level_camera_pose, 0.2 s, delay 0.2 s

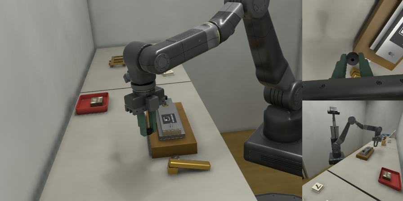R -48 446 845, 0 100 0, 79 0 61, 24. Base. Camera 1394, -3 39 92, 100 9 0
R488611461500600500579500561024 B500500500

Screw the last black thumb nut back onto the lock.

R500607470500600500503500600001
